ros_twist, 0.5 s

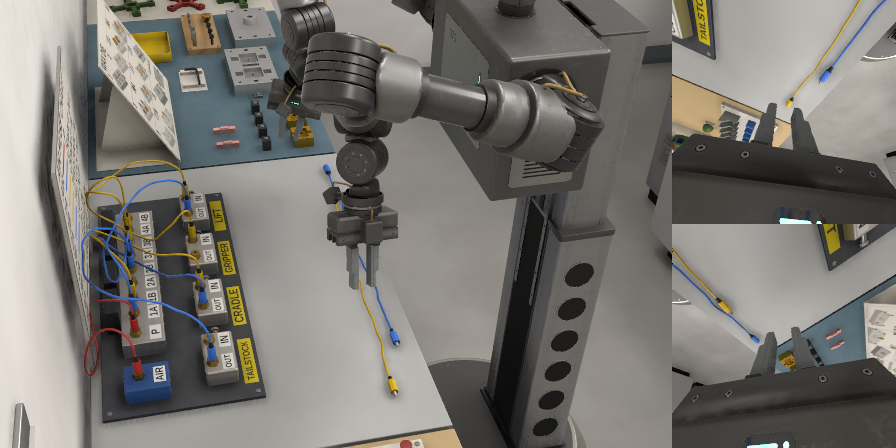R 395 -284 164, 12 -27 -96, 94 -29 20, 21. L 364 215 159, 6 35 -94, -98 -16 -12, 21. Base. Camera 686 1341 1135, -19 -78 -59, -97 23 1

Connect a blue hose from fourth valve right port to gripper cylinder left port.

right_twist: {linear: {x: -0.131, y: -0.092, z: -0.122}, angular: {x: -0.43, y: 0.36, z: 0.38}}
right_gripper: {position: 0.021}
left_twist: {linear: {x: -0.089, y: -0.017, z: -0.118}, angular: {x: 0.54, y: 0.22, z: -0.21}}
left_gripper: {position: 0.021}
cmd_vel: {linear: {x: 0.000, y: 0.000}, angular: {z: 0.000}}
